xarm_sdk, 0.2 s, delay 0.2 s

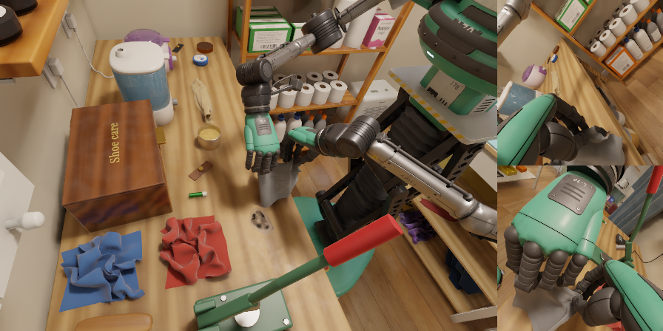R 456 2 126, 0 2 -100, 0 100 2, 0, tips 17 46 121, 20 59 126, 4 57 125, -12 51 122, -28 54 110. L 368 6 127, 21 -3 -98, 0 100 -3, 0, tips 17 -45 122, 22 -57 126, 4 -57 125, -12 -52 122, -27 -53 109. Base. Camera 647 362 614, -24 -58 -78, -96 27 10
right.set_servo_cartesian([456.1, 1.5, 125.6, 178.6, 0.2, -179.8])
right.set_gripper_position(0)
right.move_thumb(16.9, 45.7, 121.3)
right.move_index(20.3, 58.5, 125.8)
right.move_middle(3.8, 57.0, 125.1)
right.move_ring(-12.4, 51.5, 122.0)
right.move_little(-27.8, 54.0, 109.6)
left.set_servo_cartesian([368.3, 6.2, 126.7, -178.4, 12.1, -179.6])
left.set_gripper_position(0)
left.move_thumb(16.6, -44.9, 121.7)
left.move_index(22.1, -57.4, 125.8)
left.move_middle(4.4, -56.7, 125.0)
left.move_ring(-12.4, -52.0, 122.2)
left.move_little(-27.2, -53.1, 109.0)
base.move(0.0, 0.0, 0.0)

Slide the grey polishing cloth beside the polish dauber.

right.set_servo_cartesian([456.4, -29.5, 138.3, 177.3, 2.1, -179.9])
right.move_thumb(18.1, 63.7, 112.3)
right.move_index(20.2, 42.0, 119.4)
right.move_middle(4.6, 50.5, 121.8)
right.move_ring(-12.5, 51.4, 122.0)
right.move_little(-27.8, 53.5, 109.6)
left.set_servo_cartesian([367.9, -24.0, 139.6, -178.3, 12.9, -179.6])
left.move_thumb(18.5, -63.7, 112.4)
left.move_index(19.6, -41.7, 119.5)
left.move_middle(4.3, -50.2, 121.7)
left.move_ring(-12.9, -51.6, 121.3)
left.move_little(-27.0, -52.9, 109.0)
